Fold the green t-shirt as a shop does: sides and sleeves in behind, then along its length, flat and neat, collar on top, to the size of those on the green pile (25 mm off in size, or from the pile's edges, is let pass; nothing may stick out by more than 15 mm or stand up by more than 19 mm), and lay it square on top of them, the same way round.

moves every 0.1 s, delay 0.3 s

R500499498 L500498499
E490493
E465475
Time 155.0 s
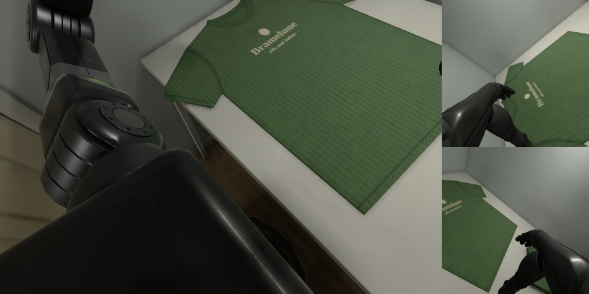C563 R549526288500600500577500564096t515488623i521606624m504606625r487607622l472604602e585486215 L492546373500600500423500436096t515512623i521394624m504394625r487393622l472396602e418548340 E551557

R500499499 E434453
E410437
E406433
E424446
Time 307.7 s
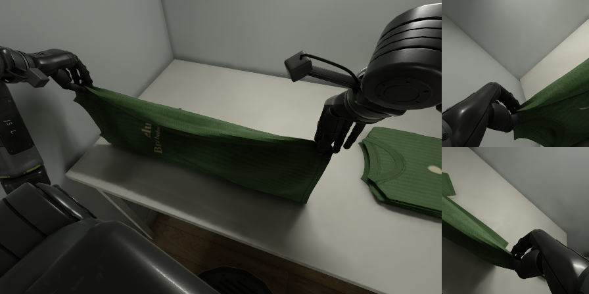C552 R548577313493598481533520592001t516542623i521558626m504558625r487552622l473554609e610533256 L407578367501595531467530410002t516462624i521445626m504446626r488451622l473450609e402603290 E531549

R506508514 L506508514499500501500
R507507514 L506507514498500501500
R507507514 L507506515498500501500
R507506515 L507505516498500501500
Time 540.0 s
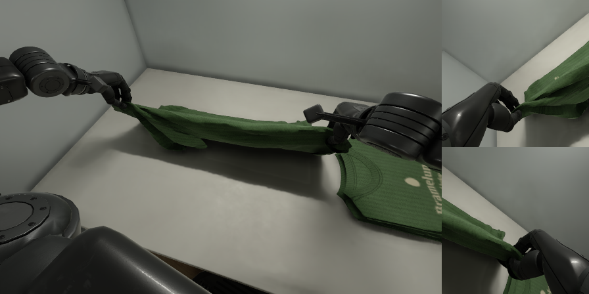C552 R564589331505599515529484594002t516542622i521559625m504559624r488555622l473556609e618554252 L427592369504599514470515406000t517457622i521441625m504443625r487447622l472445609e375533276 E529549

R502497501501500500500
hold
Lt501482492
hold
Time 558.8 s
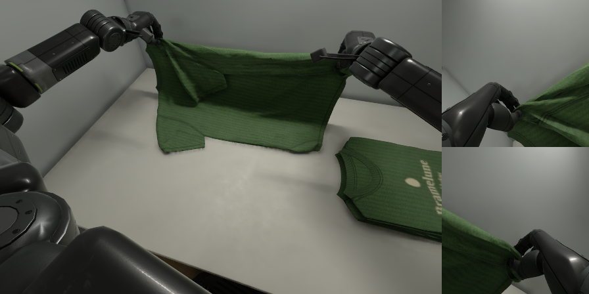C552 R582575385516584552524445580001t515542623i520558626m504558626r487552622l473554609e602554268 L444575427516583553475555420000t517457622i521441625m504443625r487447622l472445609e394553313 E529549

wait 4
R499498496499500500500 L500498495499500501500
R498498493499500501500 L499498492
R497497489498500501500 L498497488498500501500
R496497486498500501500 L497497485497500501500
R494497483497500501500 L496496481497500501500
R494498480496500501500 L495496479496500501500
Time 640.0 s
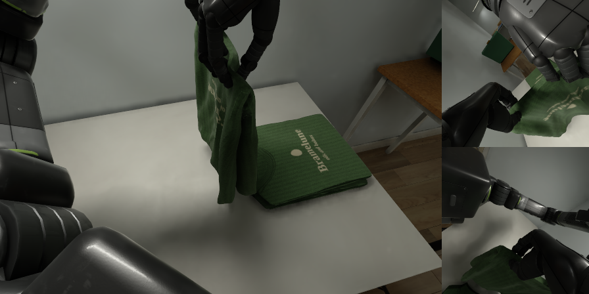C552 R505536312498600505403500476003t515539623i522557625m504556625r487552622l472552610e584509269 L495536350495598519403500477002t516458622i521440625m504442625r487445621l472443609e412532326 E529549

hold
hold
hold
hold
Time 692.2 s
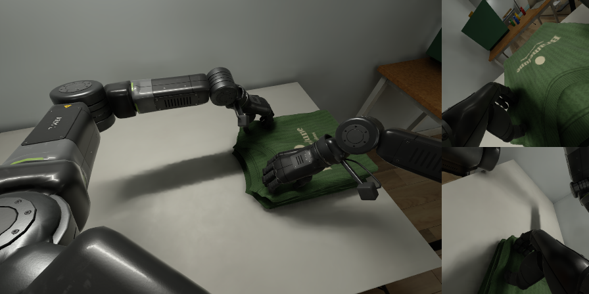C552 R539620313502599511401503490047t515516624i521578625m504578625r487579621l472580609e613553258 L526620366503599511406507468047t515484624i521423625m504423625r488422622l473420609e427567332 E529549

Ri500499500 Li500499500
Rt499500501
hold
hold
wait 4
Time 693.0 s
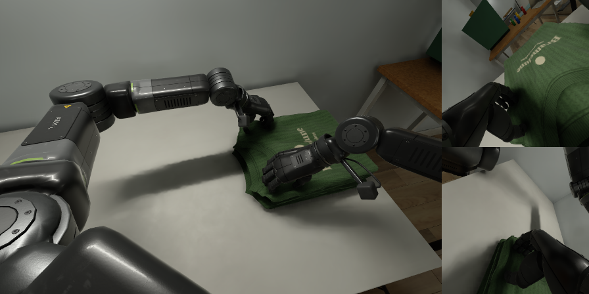C552 R539620313502599511401503490047t515516624i521578625m504578625r487579621l472580609e613553258 L526620366503599511406507467047t515484624i521422625m504423625r488422622l473420609e427567332 E529549

Rt500499499
Li500501500
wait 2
Lt500499500
R501498499 L501498499
R501496499i501499500 L501496499
R500495499 L501494499
R500493499 L500492498
R500491498 L500490498
R500488498t500501500i499500500 L500488499500500501500t500501500
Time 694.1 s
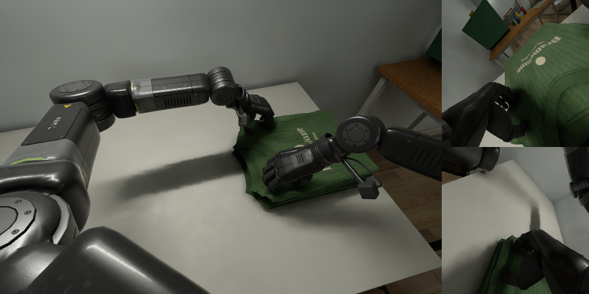C552 R539619313502599511401503490047t515515624i522577625m504578625r487579621l472580609e613553258 L526619366503599511406507467046t515484624i521423625m504423625r488422622l473420609e427567332 E529549

R500487498499500500500 L500487499
R501486499 L501486500500501501500
R501485499500501500500t500497500i500503500m500503500r500502500l500503500 L500485500500502501500t500503500i500497500m500497500r500497500l500498500
R503483499500502501500t500491500i500509500m500509500r500508500l500508500 L498482503500503501500t500508500i500491500m500492500r500492500l500492500
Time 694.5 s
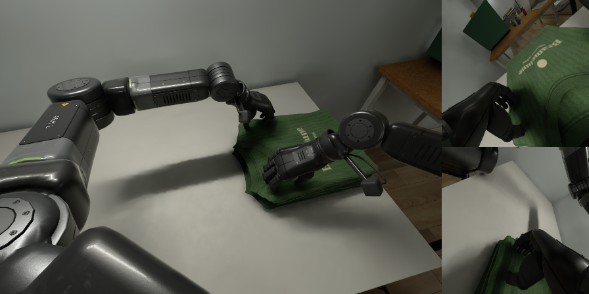C552 R539615313502599511401503490047t515516624i521577625m504578625r487579621l472580609e613551258 L526615366503599511406506467046t515484624i521423625m504423625r488422622l473420609e427565333 E529549

R504481498500503501500t500486500i500514500m500514500r500513500l500513499 L497480505499503501500t500513500i500486500m500486500r500487500l500488499
R506480497500503502500t500483500i500517500m500517500r500516500l500514496 L495480507498504501500t500517500i500483500m500483500r500483500l500486497
R507481497500503502500t500482500i500515501m500517500r500518500l500514495 L495481507499504501500t500518500i500486501m500482500r500483500l500487495
R508483497500503501500t500484499i500515499m500515500r500516500l500512494e506490492 L494484508499505501500t500516499i500486499m500484500r500484500l500488494
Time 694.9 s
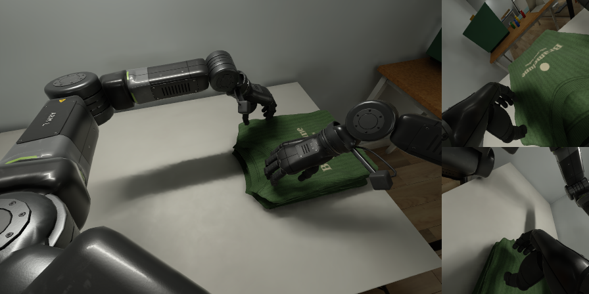C552 R540608313501599510400502492062t515509624i521585626m504586626r487586622l472589609e614548256 L525608367502599510405505471061t515491625i521415626m504415625r488415622l472412609e427562333 E529549

R508484497500504501500 L495485508499505501500i500491498l500492496
R509485497500504501500l500503499 L494486508499506501500
R510487496499504501500 L493487508499506500500
R511486496500504500500 L493487509499506500500
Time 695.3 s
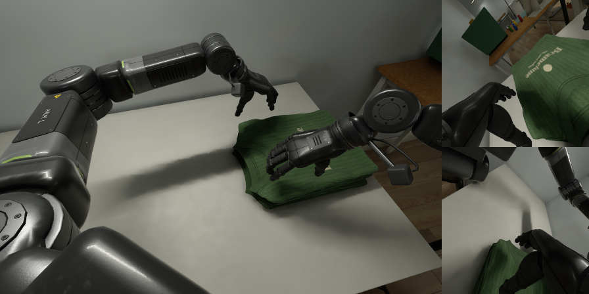C552 R543601312500599510400500497096t515489623i521605625m504605626r487606622l472604602e617544253 L523602371501600508403503477096t515511624i521397625m504395626r487394622l472397603e427559334 E529549

R512486496500504500500 L492487509499506501500
R513487496500504501500l500502499 L492488509498506501500
R514487496500505501500 L492489509498506501500
R515487495500504501500 L492489510499506500500
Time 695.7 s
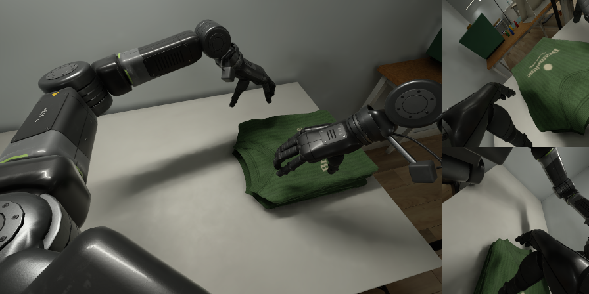C552 R547596311500599510400499502096t515488623i521604625m504606626r487607622l472603603e619542249 L520597375501600506401502486096t515512623i521398625m504394625r487393622l472396602e427558334 E529549

R515488495500504501500 L491489510499506500500
R516489495500504501500e507494486 L490490511499506500500
R517489495500504500500 L490491511499506501500
R519490495499504500500 L489491512499506501500e508493503
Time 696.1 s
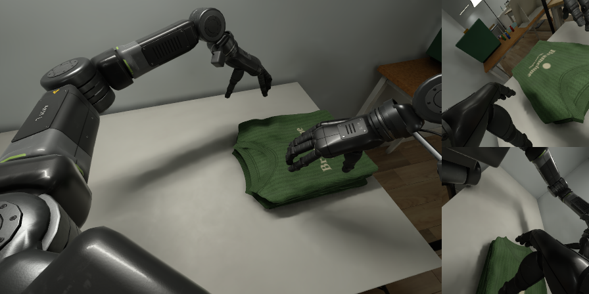C552 R553591310498599510400498509096t515488623i521604625m504606626r487607622l472605602e623541243 L516593379501600504400501494096t515512623i521398625m504394625r487393622l472396602e429557335 E529549

R519491494500504501500 L489492512499506501500e509494503
R520492494500505501500 L488494512499506501500e509495503
R521492494500504501500 L488495512499506500500e509496503
R519493495500504500500 L489496511499505500500
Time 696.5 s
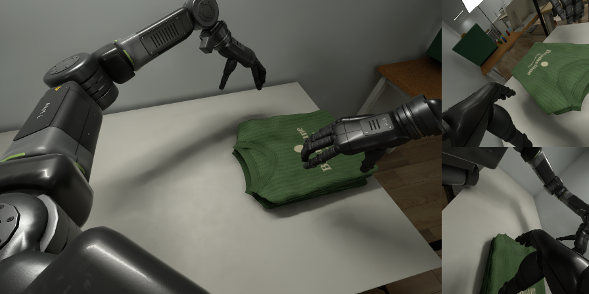C552 R560588308498600510401497514096t515488623i521604625m504606626r487607622l472605602e625539237 L512590384500600502400500503096t515512623i521398625m504394625r487393622l472396602e432555336 E529549

R516495495500503500500 L491497509499505501500
R512497496500502500500 L493497507
R509497497 L495498505500502500500
R505498498500501500500
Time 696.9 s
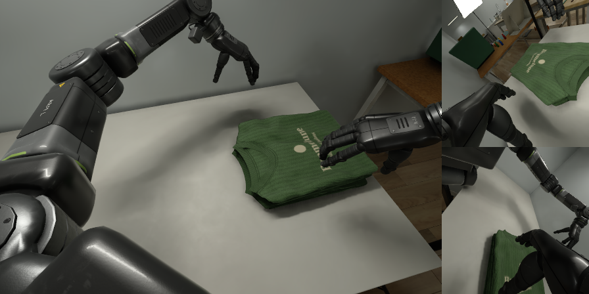C552 R567585306498599510402496520096t515488623i521604625m504606626r487607622l472605602e628539231 L507589389500600500401500511096t515512623i521398625m504394625r487393622l472396602e435553337 E529549

L499499499500501500500
hold
hold
hold
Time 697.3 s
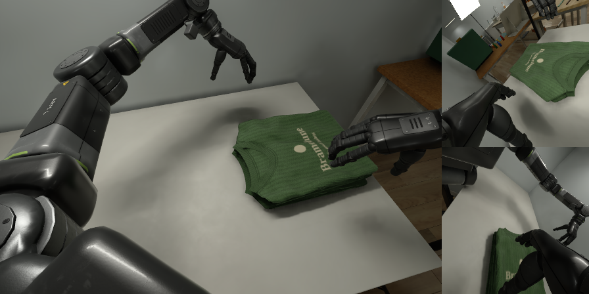C552 R570585306498599510402496521096t515488623i521604625m504606626r487607622l472605602e628539230 L506589391500600500401500513096t515512623i521398625m504394625r487393622l472396602e436553337 E529549

hold
hold
hold
hold
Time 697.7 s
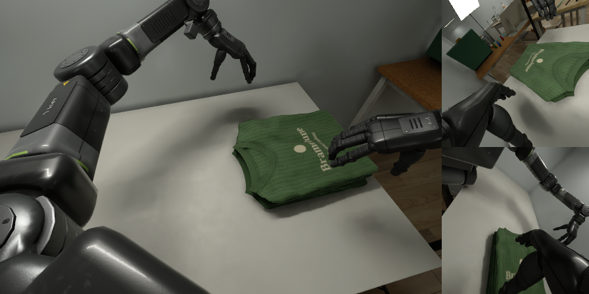C552 R570585306498599510402496521096t515488623i521604625m504606626r487607622l472605602e628539230 L506589391500600500401500513096t515512623i521398625m504394625r487393622l472396602e436553337 E529549

hold
hold
hold
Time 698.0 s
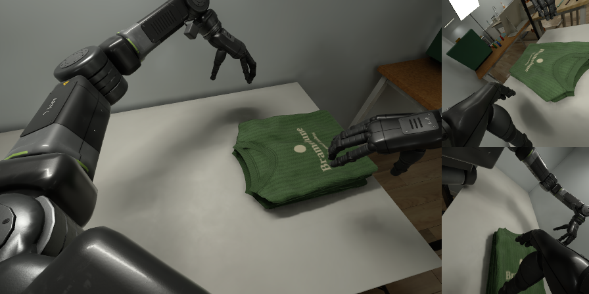C552 R570585306498599510402496521096t515488623i521604625m504606626r487607622l472605602e628539230 L506589391500600500401500513096t515512623i521398625m504394625r487393622l472396602e436553337 E529549

hold
hold
hold
hold
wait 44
done
